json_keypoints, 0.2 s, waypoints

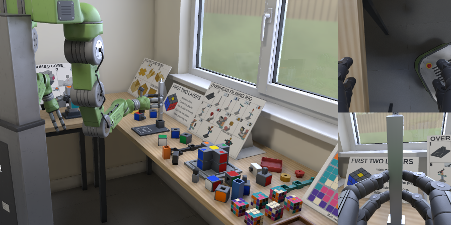R 680 -87 174, 97 -23 1, -23 -97 -1, 13, tips 19 -12 146, 18 17 146, -18 17 146, -18 -13 145. L 314 306 44, 29 -8 -96, -49 -87 -8, 126, tips 18 74 147, 18 -74 147, -18 -74 147, -18 74 147. Base. Camera -747 -1162 680, 78 55 -31, 58 -81 3
{"right": {"points": [563.2, -59.9, 171.9, 683.8, -71.0, 173.9, 676.3, -103.2, 173.5], "thumb": [18.6, -12.0, 146.3], "index": [18.4, 17.1, 146.0], "middle": [-18.4, 16.7, 145.9], "ring": [-18.4, -12.6, 145.3]}, "left": {"points": [279.9, 315.4, 158.3, 278.2, 243.1, 37.8, 350.3, 369.7, 49.5], "thumb": [18.4, 74.0, 146.6], "index": [18.4, -74.1, 146.5], "middle": [-18.4, -74.1, 146.5], "ring": [-18.4, 74.1, 146.5]}, "base": [0.0, 0.0, 0.000]}

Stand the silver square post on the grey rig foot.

{"right": {"points": [563.4, -56.3, 171.2, 682.1, -76.9, 173.0, 677.0, -96.2, 172.8], "thumb": [18.5, 18.1, 129.2], "index": [18.4, -27.9, 115.1], "middle": [-18.4, -27.2, 116.0], "ring": [-18.4, 25.4, 121.3]}, "left": {"points": [279.6, 315.3, 158.3, 278.1, 243.1, 37.8, 350.2, 369.6, 49.7]}, "base": [0.1, 0.0, 0.000]}
